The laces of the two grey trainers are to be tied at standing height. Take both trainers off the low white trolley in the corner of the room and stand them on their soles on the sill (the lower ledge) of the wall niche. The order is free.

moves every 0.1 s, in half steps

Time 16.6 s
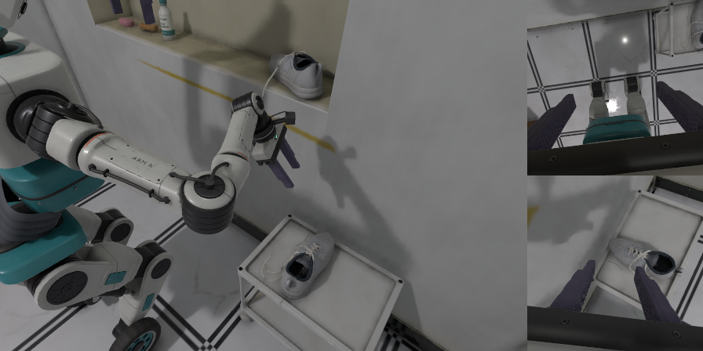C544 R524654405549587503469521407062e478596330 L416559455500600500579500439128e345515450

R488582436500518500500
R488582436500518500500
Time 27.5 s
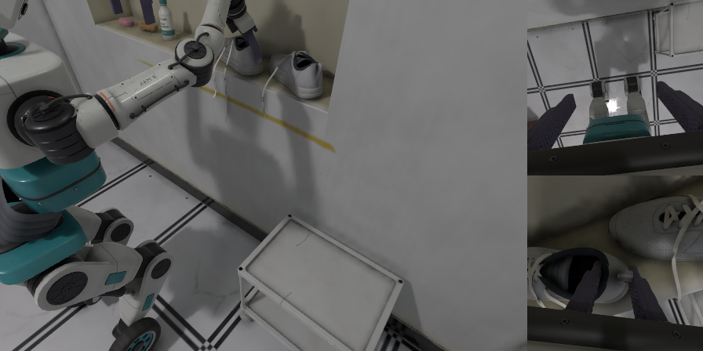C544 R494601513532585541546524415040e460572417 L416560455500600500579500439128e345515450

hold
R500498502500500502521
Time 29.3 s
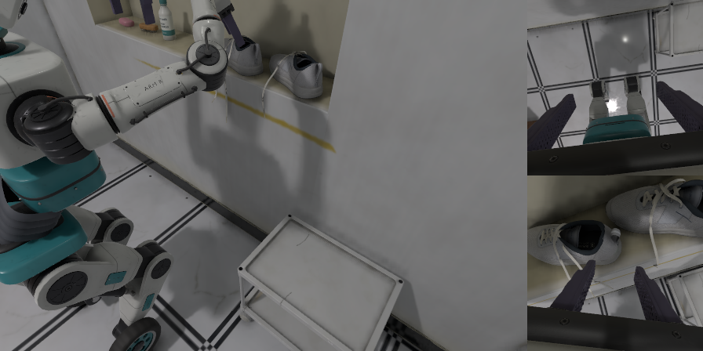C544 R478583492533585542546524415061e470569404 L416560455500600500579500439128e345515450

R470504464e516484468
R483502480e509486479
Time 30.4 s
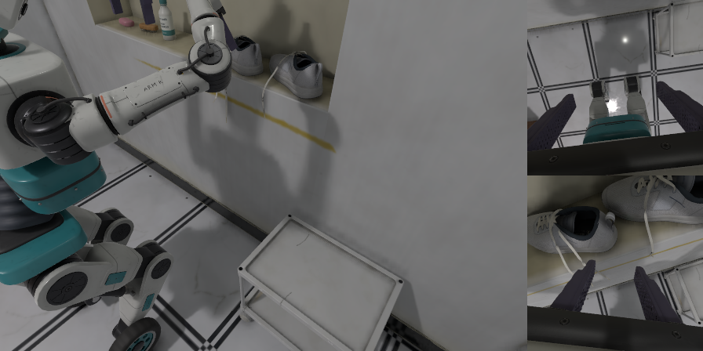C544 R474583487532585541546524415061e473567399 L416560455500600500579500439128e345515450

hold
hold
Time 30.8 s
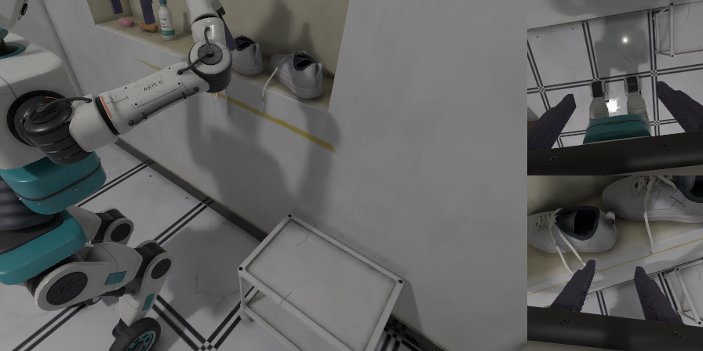C544 R474583487532585541546524415061e473567399 L416559455500600500579500439128e345515450

hold
hold
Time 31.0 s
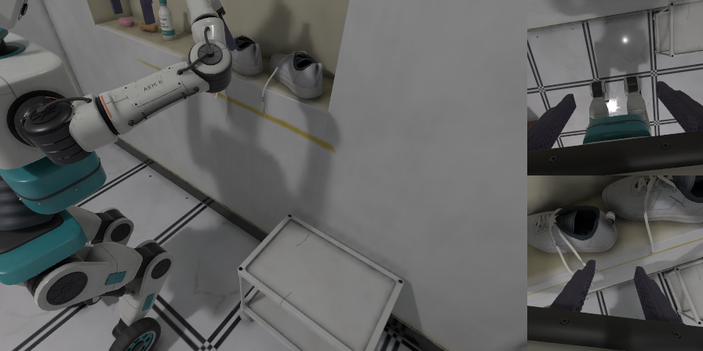C544 R474583487532585541546524415061e473567399 L416560455500600500579500439128e345515450

hold
hold
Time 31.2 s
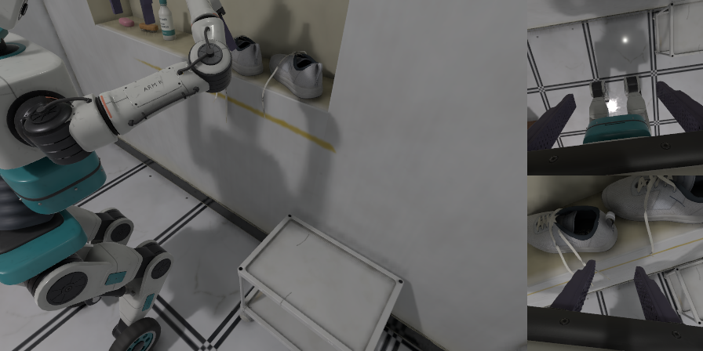C544 R474583487532585541546524415061e473567399 L416560455500600500579500439128e345515450

done
